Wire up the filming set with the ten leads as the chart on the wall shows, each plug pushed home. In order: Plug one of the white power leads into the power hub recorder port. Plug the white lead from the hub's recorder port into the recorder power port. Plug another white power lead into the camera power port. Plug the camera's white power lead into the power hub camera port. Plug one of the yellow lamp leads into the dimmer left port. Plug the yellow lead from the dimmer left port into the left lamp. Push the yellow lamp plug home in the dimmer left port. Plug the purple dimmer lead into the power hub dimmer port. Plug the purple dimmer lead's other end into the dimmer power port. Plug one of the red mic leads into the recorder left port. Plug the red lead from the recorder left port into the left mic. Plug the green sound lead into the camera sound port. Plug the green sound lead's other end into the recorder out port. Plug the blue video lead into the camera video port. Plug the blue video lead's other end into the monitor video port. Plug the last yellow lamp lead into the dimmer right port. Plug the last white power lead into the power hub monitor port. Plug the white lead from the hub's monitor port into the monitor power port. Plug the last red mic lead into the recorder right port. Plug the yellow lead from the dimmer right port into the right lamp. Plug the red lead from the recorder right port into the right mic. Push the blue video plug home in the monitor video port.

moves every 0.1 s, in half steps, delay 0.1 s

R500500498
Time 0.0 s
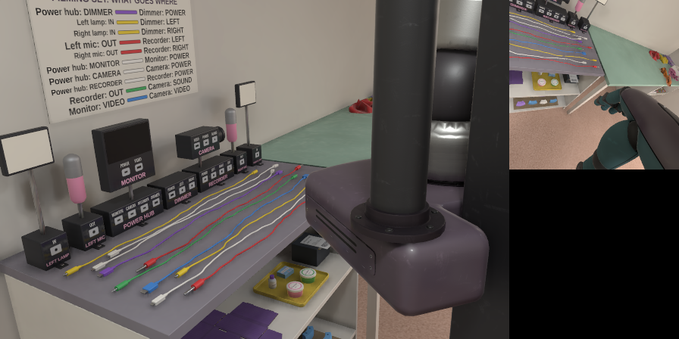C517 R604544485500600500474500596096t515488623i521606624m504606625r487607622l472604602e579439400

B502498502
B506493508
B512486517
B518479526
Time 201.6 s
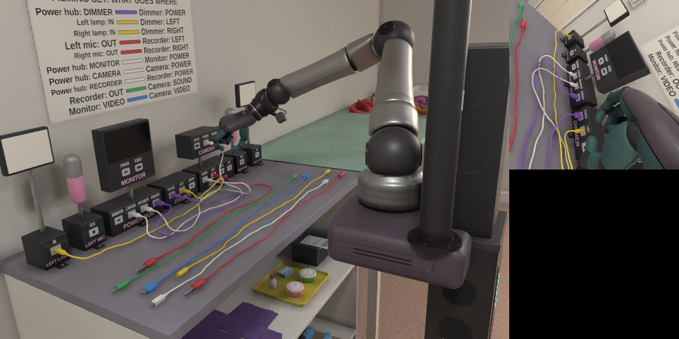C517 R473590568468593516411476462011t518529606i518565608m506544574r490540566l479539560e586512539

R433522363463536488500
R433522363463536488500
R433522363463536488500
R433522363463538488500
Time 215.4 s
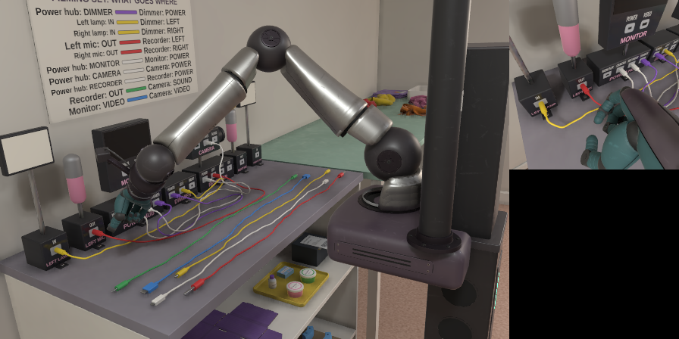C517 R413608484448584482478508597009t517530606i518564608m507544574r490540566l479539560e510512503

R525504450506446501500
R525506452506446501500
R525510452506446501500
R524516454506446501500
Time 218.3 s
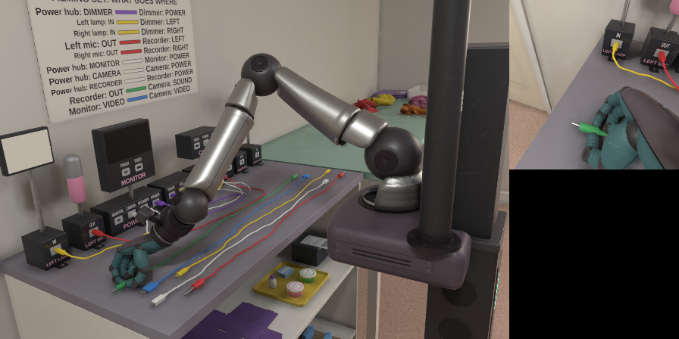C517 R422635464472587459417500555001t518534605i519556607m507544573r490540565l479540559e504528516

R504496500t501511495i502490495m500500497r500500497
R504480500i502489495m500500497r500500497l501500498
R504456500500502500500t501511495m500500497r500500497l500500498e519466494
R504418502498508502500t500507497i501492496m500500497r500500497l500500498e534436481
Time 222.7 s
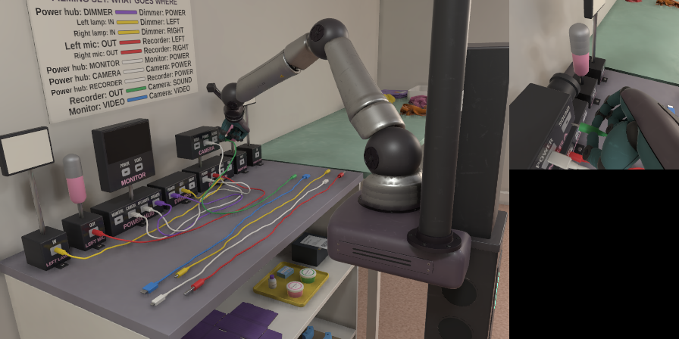C517 R472593621452585523554508584001t518534607i519556608m507545562r490543556l478542551e547511536

hold
hold
R500498496
hold
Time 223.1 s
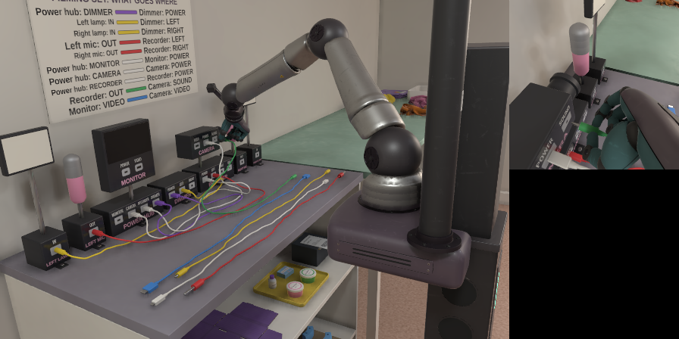C517 R472593621452585523554508584001t518535606i519556607m507545562r490543556l478542551e547511536

hold
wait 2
R500504502504502498500
R497510506509504495500
R493510507509504495500
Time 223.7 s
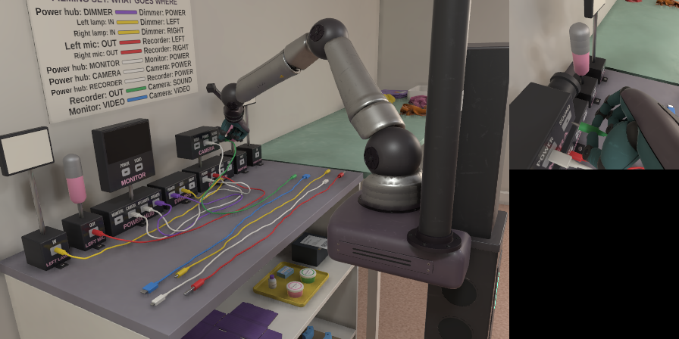C517 R471594621452585523554508584001t518535606i519556607m507545562r490543556l478542551e546511536

R491506507
R491500505
R493498505
R494496503
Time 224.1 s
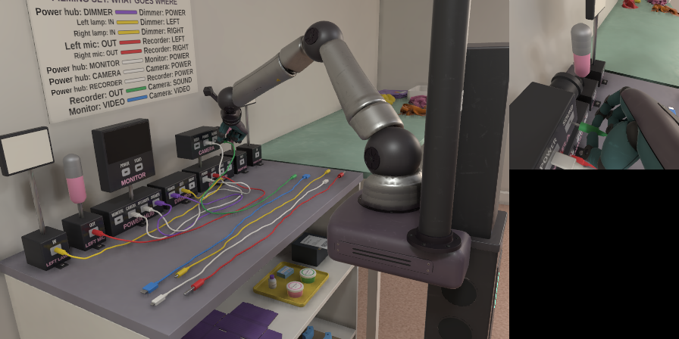C517 R470595623454585527556504583001t518535606i519556607m507545562r490543556l478542551e543512536

R494496503
R496494502
R496492502
Rt501506497
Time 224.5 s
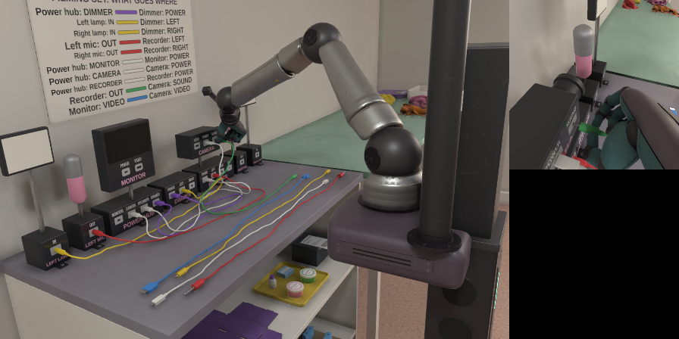C517 R469594623455585527556504583001t518535606i519556607m507545562r490543556l478542551e543513537

Rt502507496i501494497
Rt502508496i501492496
Rt502509495i502491495
Rt502510495i502490495
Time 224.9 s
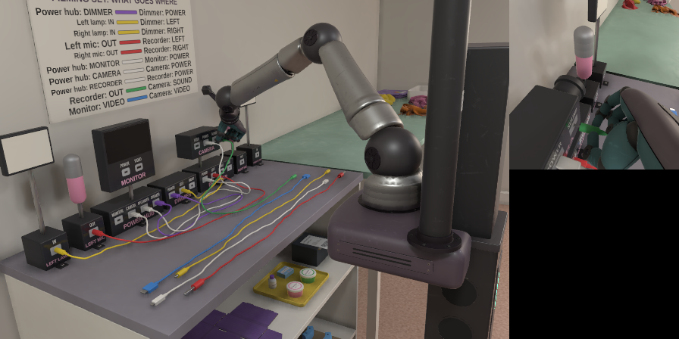C517 R469594623455585527556504583001t518535606i519556607m507545562r490543556l478542551e543513537

Rt502511494i502489494
Rt502514492i502486491m500500501
R498498500t503522486i504480485r500500501l501500501
R496498500t504524483i505478482
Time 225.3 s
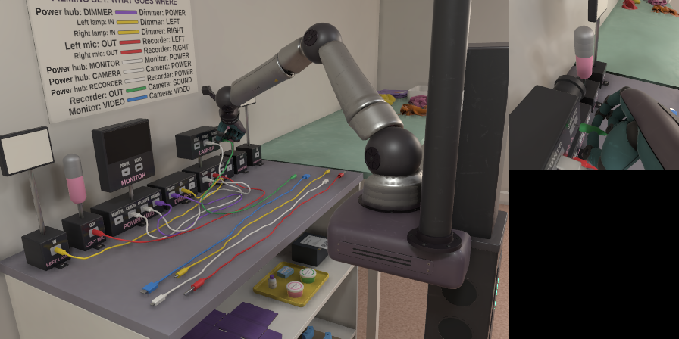C517 R469594623454585527556504583000t518535606i519556608m507545563r490543556l478542551e543513537

R494498503t505525483i506476482
R487496505r500501499
R485496507m500500499l500500499
R483496506i506476480
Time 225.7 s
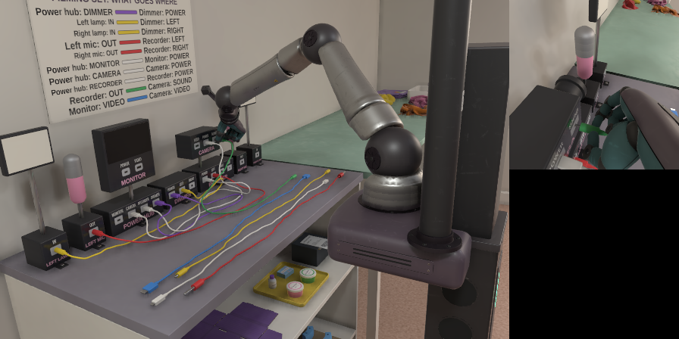C517 R468594624455585527556504583000t518536606i518556608m507545563r490543556l479542551e542514537

R481496508
R479496508
R477498510
R477496512t504525482
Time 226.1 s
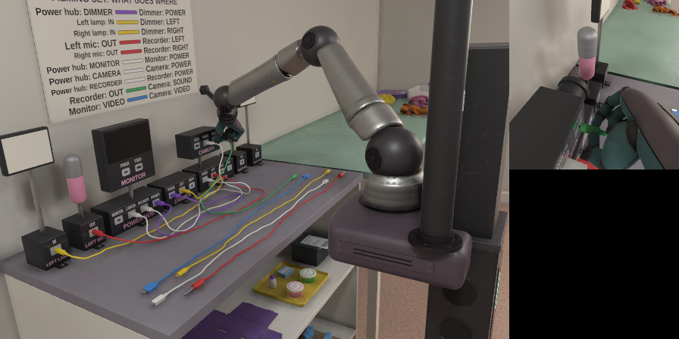C517 R467594625455585527556504583000t517536606i518556608m507545562r490543556l478542551e541516538

R481496508
hold
hold
hold
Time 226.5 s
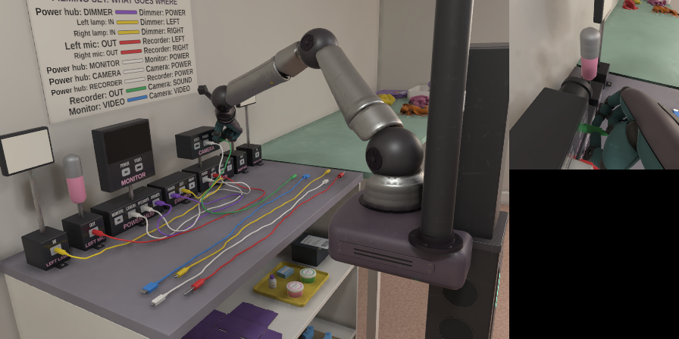C517 R466594625455585527556504582000t514536605i518557609m507545562r490543556l478542551e540516538

R494498501
R502498498t505519488i504480486
R504498498t502507497i502492496
Rt500499500i500501500
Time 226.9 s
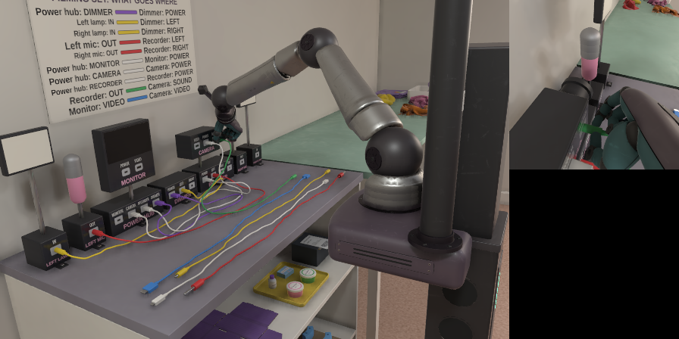C517 R466594625455585527556504583000t515536605i519557609m507545562r490543556l478542551e541515538

R502496498t499497500i499503500
R500498498t500495500i499505500
Rt502493501i499507499m500499505r500498504l500498504
Rt503493501i499505499m500498507r500499503l500499503
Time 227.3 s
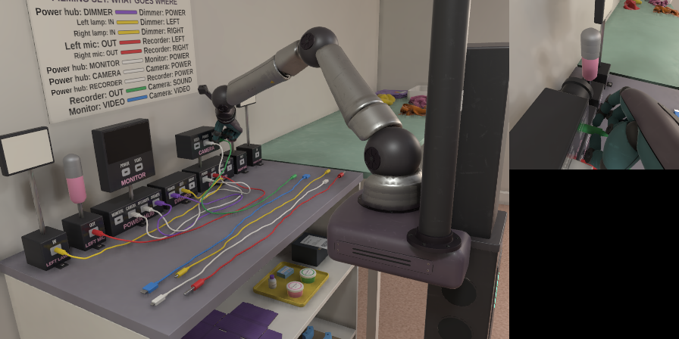C517 R466594625454585527556504583006t515532605i518562609m507545563r490543557l478541551e541515538

Rt504494501i500502499m499499508r500498507l501498506
Rt503495502m499500506r500499504l500499503
R500496496t503496502i500499500m500500505r500500504l500500503
R505490494m500500502r500500502l500500502
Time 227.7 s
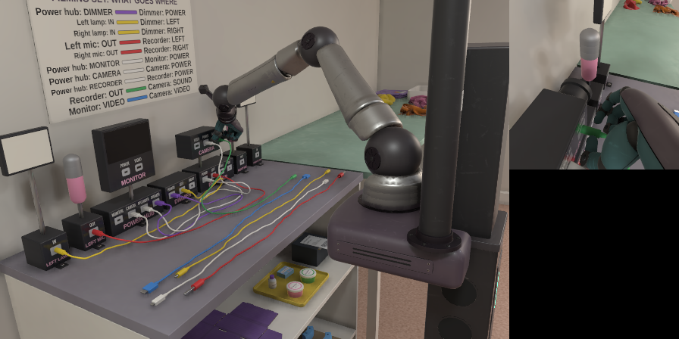C517 R467593626454585527556504583010t518528606i518564608m506543572r490541563l478540557e541515538

R519480488m500500502r500500502
R542470482r500500502
R575458477502498498500t499503500r500500502l501500501
R603452476503494494500t498502499r500499501
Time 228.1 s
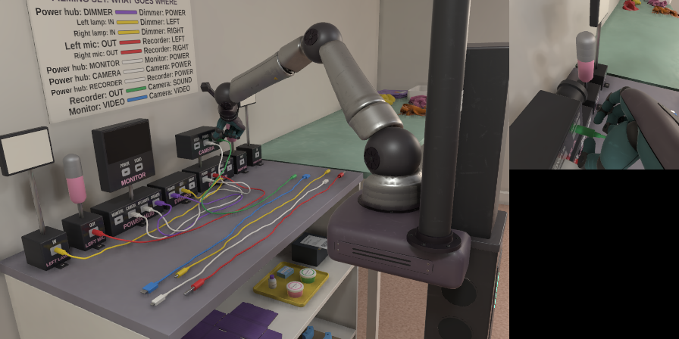C517 R471590623454585527555504583012t519526607i518564608m506543574r490541565l478540558e545510535

R620460481504482484500t499505498i501496498m500500499r500499499
R624474490506472476500t499502499i500501500m500501500r500499500l500499501
R614494501507464469500i500501500
R604506508509462465500m500500501r500500501
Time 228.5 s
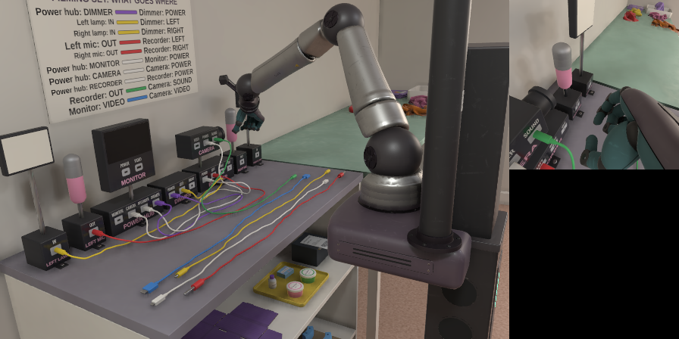C517 R489585621460588524545496589009t518530606i518564608m506544574r490540566l479539560e557501529

R591516513509460465500
R583522514509460465500
R573528515509460465500
R567530514509460465500
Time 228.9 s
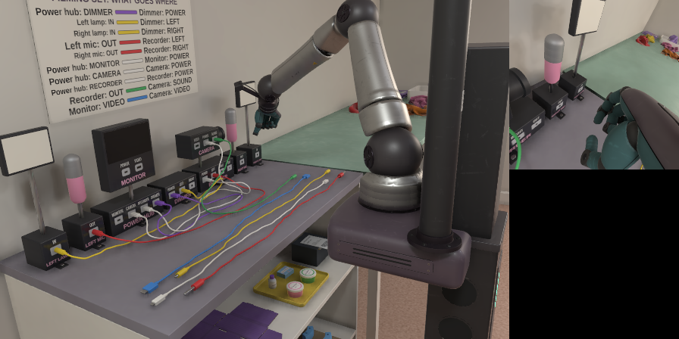C517 R503589623473594521523485596009t518530606i518564608m506543575r490540566l479539560e563499528

R559534516509460465500
R555536513509460465500
R549536513509460465500
R547536515510460463500
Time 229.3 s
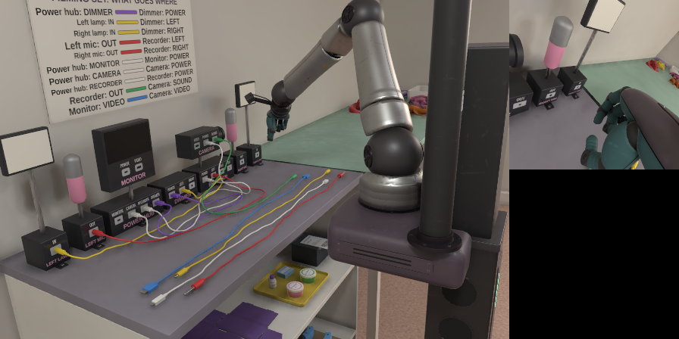C517 R513594626487597522499478598009t518530606i518564608m506543575r490540566l479539560e566500529

R541536514510460463500
R539538514509460465500
R535538511509460465500
R533538511509460465500
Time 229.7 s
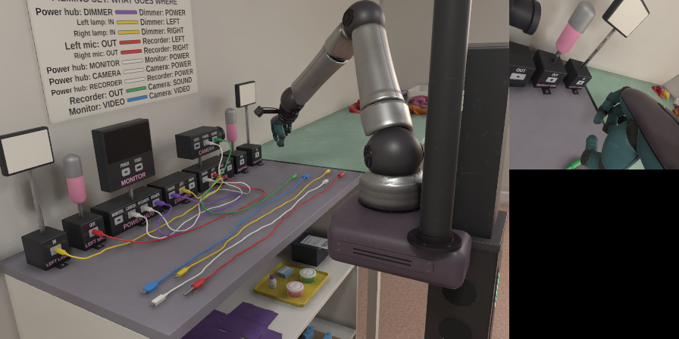C517 R519600628501597525473476593009t518530606i518564608m506543575r490540566l479539560e567502531

R529538511509460465500
R527538511509460465500
R525536508509460465500
R525536508509460465500
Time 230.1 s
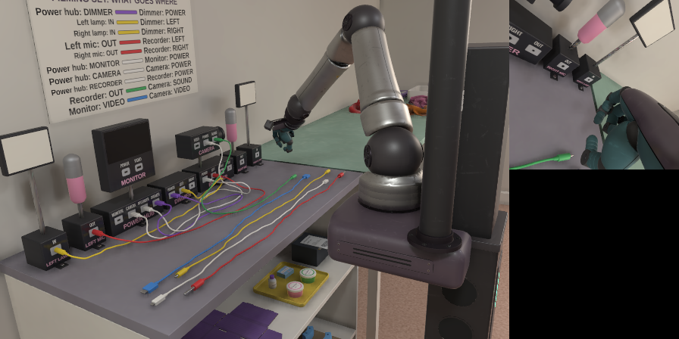C517 R524606630513594531450480584009t518530606i518564608m506543575r490540566l479539560e568505534

R522538506509460465500
R519538508509460465500
R518538506509460465500
R518540506509460465500
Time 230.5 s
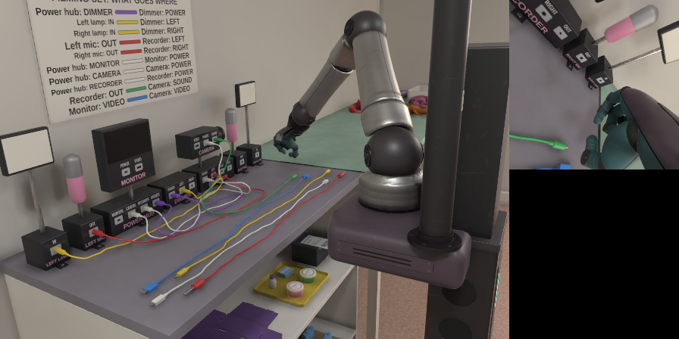C517 R528612632524589539430488570009t518530606i518564608m506543575r490540566l479539560e570508538

R518552506509462467500e531540535
R518566506507466471500
R514574503506476480500
R510572501
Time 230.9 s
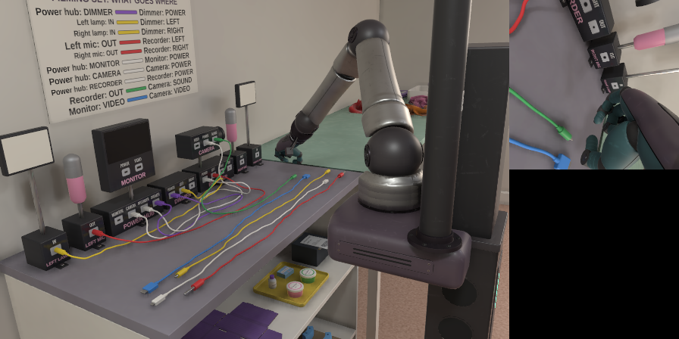C517 R530621633530583547417499555009t518530606i518564608m506543575r490540566l479539560e574515544

R504550498
R502528498
hold
hold
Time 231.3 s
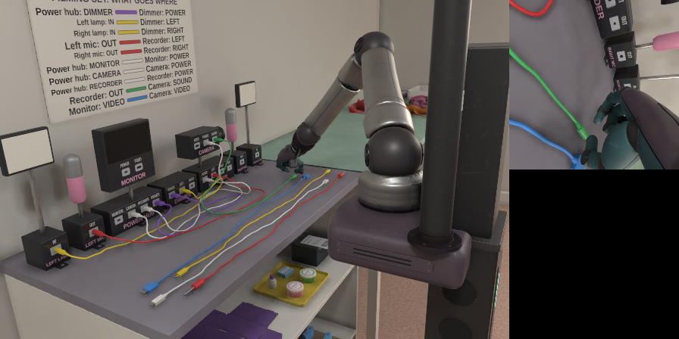C517 R531628633530582549415499553009t518530606i518564608m506543575r490540566l479539560e578520547

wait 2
R498508498
R498520498498502498500
R498528498
R500528498t500505500i500495500
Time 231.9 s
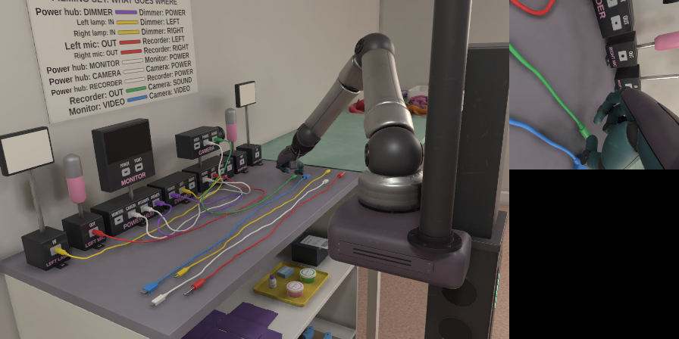C517 R531630633531582548416500554009t518530606i518564608m506543575r490540566l479539560e577522548

R502522498
R502516498i501495500
Ri501495500
Rt500501500i501495500
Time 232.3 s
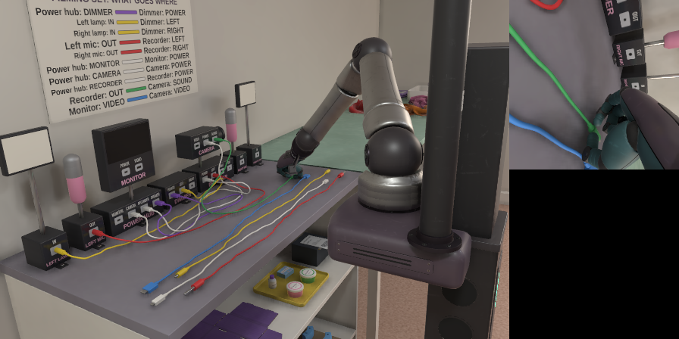C517 R531633633531582548416500554002t518534606i518559608m506543574r490540566l479539560e578524550

Rt500499499i500498499m500500499
Rt501504497i501495497m500500497r500500498l500501498
R502504496500500500500t501509495i501491494r500500497l501500497
Rt501510495i502491495m500500497l501501497
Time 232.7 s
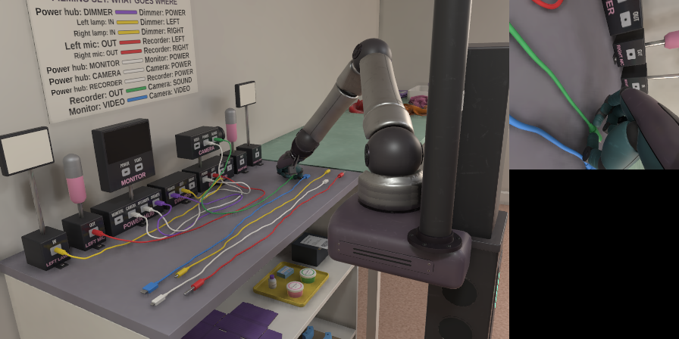C517 R531633634531582548416500554001t518534605i519557607m506543572r490540565l479539559e578524550

Rt501512494i502489494m500500497r500500497l501501497
R502500496i502488494m500500497r500500497
R502482496m500500497r500500497l500500498
R500460496500498500500m500500497r500500497l500500498
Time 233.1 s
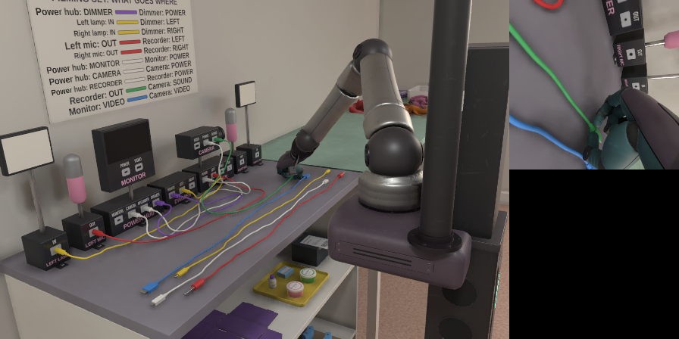C517 R531633633531582548416500554001t517534606i518557607m506543569r490540561l479540555e578524550

R496430496504486498500t501510495i502490494m500500497l500500498
R493410493508474497500t501506497i501494496m500500497r500501497l500501498
R487402491513462493500t500505498i501495497m500500497l500501498
R483406488513456491500m500501498
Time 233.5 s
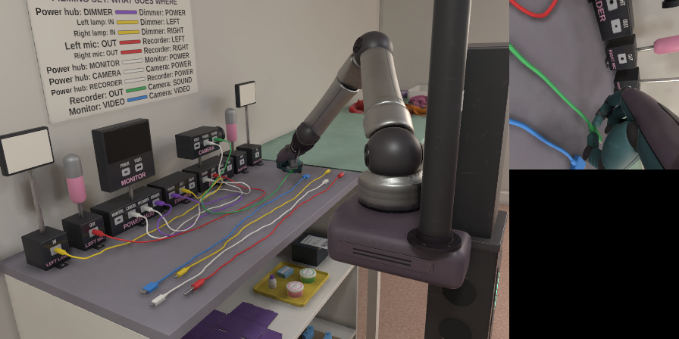C517 R530624633528581552412500548001t518534606i518557608m506543565r491540558l479541553e580517545

R475412486515452491500r499501499l500501499
R471416483515450489500t501505497i501494497m500501499l500501499
R466420481515450487500t501507497i502493496m500501499r499501499
R462422478515450485500t501508496i502492495r500502499
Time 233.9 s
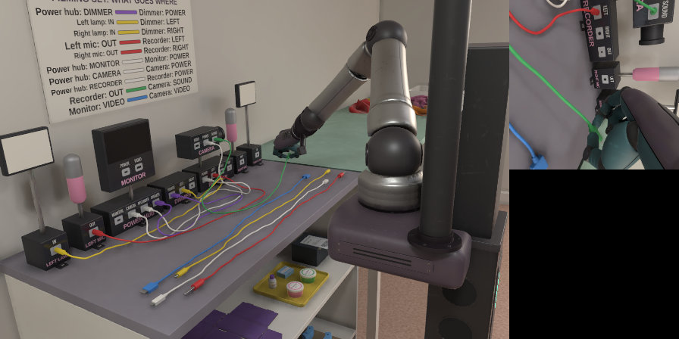C517 R526610632517575564403502524002t518534606i518557608m506545563r490541557l478542551e587512540

R454426476514450483500t501509495i502491494
R450430475514450481500t501510495i501490494e496474478
R442440476512450481500t501509496i501491495e480476482
R436452480510452479500t501508496i501492495e467482491
